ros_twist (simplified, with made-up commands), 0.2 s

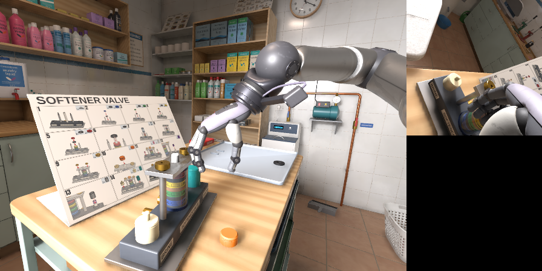R 379 -111 150, 0 -1 -100, 84 54 -1, 40, tips 13 13 104, 17 65 105, 4 66 105, -10 67 102. Base. Camera 229 191 271, 50 -84 -19, -86 -52 3

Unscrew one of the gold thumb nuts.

twist: {linear: {x: 0.054, y: 0.025, z: 0.152}, angular: {x: -0.01, y: -0.01, z: -1.35}}
gripper: {position: 0.040}
thumb: {thumb_x: 0.000, thumb_y: 0.000, thumb_z: 0.000}
index: {index_x: 0.000, index_y: 0.000, index_z: 0.000}
middle: {middle_x: 0.000, middle_y: 0.000, middle_z: 0.000}
ring: {ring_x: 0.000, ring_y: 0.000, ring_z: 0.000}
cmd_vel: {linear: {x: 0.000, y: 0.000}, angular: {z: 0.00}}
